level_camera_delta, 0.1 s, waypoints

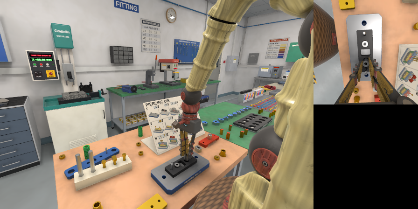R 147 411 568, 1 100 0, -61 1 79, 21. Base. Camera 496, 0 29 96, 100 -1 0

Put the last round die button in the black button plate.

R500512500500500500479 B501500500
